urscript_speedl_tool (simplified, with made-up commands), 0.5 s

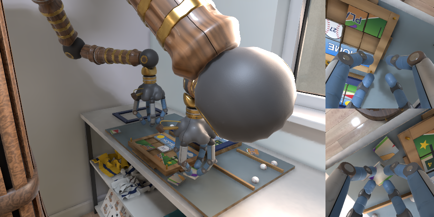R 102 419 670, 1 100 0, 64 0 77, 27, tips 0 -23 178, 25 0 179, 0 24 179, -25 -1 179. L -54 384 1005, 1 100 0, -98 1 -20, 43, tips 0 31 179, 32 0 179, 0 -31 179, -31 0 179. Base. Camera 488, 0 31 95, 100 0 0

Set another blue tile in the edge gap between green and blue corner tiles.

right: speedl(in_tool([0.085, 0.052, -0.032, -0.01, 0.01, -1.75]), a=5)
right: rq_move(239)
right: set_thumb([0.000, 0.008, -0.004])
right: set_index([-0.010, 0.000, -0.008])
right: set_middle([0.000, -0.011, -0.008])
right: set_ring([0.011, 0.000, -0.007])
left: speedl(in_tool([-0.107, 0.167, -0.020, -0.01, 0.01, 1.34]), a=5)
left: rq_move(200)
left: set_thumb([0.000, 0.000, 0.000])
left: set_index([0.000, 0.000, 0.000])
left: set_middle([0.000, 0.000, 0.000])
left: set_ring([0.000, 0.000, 0.000])
set_base([0.000, 0.000, 0.000])
